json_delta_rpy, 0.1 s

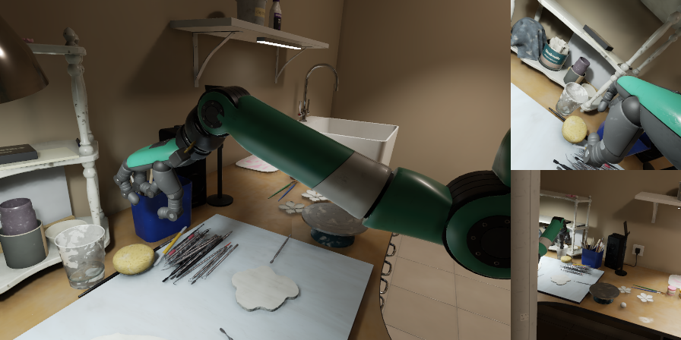R 588 -424 167, 10 -18 -98, 77 -60 19, 30, tips 24 23 135, 24 93 136, 9 54 93. Camera 532 145 439, -25 -91 -32, -97 25 4

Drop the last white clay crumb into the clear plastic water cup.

{"done": true}
